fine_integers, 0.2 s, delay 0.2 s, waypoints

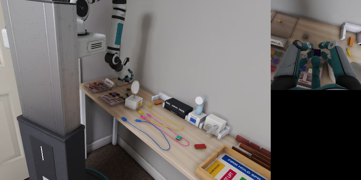R 520 -50 137, 66 -12 -74, -68 -52 -52, 31, tips 0 -26 147, 25 -8 147, 13 18 146, 12 -17 93, -13 -4 146. Base. Camera -567 -613 625, 83 38 -42, 45 -89 9
51993,-4983,13690,-23389,13862,-9803,3060,0,-2638,14672,2511,-798,14689,1312,1843,14602,1216,-1699,9316,-1319,-397,14639,0,0,0

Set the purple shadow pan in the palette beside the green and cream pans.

44923,-4161,8157,-22611,15895,-10253,2853,0,-2631,14673,2498,-802,14693,928,1500,14376,1211,-1666,9387,-911,-88,14386,-64,-46,1
